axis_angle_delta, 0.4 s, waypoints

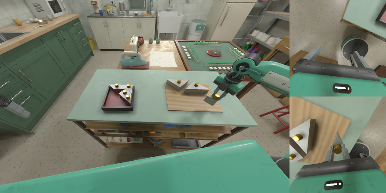R 425 -482 129, 1 0 -100, -94 -34 -1, 25. L 369 445 250, 0 0 -100, 0 -100 0, 110. Base. Camera 129 -12 554, 64 -10 -76, -15 -99 0

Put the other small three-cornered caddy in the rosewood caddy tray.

right position: 0.1 -0.1 3.2; rotation: -0.28 0.93 -0.24 0.1; gripper: 0.0
left position: 0.0 0.0 0.0
base: 0.0 0.0 0.0
